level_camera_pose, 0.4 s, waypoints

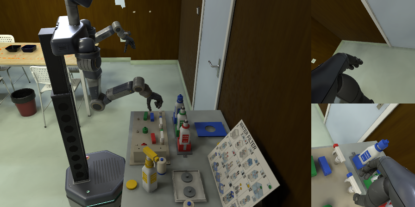R -8 815 1246, 1 100 0, 81 -1 59, 41, tips 15 19 125, 23 75 126, 6 75 125, -10 40 66, -21 39 59. L -218 673 1932, 0 100 0, -59 0 -81, 96, tips 15 12 123, 21 -106 124, 4 -106 125, -13 -107 122, -28 -104 102. Base. Camera 986, 0 53 85, 100 0 0
R498704562501600500581499559041t500500500i500500500m500500500r500500500l500500500 L445668733500600500441500419096t500500500i500500500m500500500r500500500l500500500 B500500500

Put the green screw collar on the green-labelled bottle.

R485721555500600500549500587041t500499500r500500499
